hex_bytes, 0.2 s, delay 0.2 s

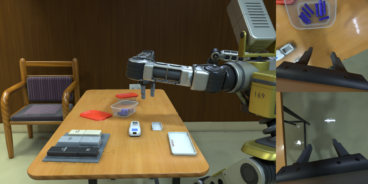R 453 324 1573, -8 95 30, 97 0 25, 69. L 53 325 1284, 0 100 0, 70 0 72, 61. Base. Camera 438, 0 23 97, 100 0 0

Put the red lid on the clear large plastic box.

8067F38078008008005F680080080080080080071C8BE7FA78A
